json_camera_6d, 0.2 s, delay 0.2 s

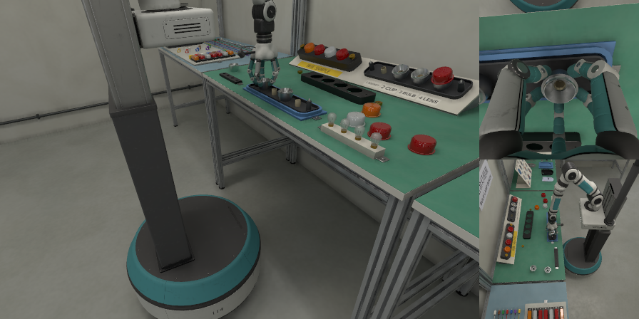R 102 -324 1099, 5 85 53, 52 -48 71, 50, tips 0 -32 147, 32 -10 146, 20 27 146, -20 27 146, -30 -10 146. Base. Camera 1167, -6 -84 -53
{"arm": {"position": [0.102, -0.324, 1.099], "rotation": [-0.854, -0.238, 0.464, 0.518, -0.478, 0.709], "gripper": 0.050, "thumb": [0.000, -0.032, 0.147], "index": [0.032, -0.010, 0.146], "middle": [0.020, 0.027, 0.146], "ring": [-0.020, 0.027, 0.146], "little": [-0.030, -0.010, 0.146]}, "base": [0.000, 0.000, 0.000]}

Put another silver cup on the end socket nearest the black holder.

{"arm": {"position": [0.102, -0.320, 1.102], "rotation": [-0.853, -0.238, 0.464, 0.519, -0.479, 0.708], "gripper": 0.036, "thumb": [0.000, -0.025, 0.144], "index": [0.023, -0.008, 0.142], "middle": [0.015, 0.019, 0.143], "ring": [-0.013, 0.021, 0.143], "little": [-0.022, -0.008, 0.143]}, "base": [0.000, 0.000, 0.000]}
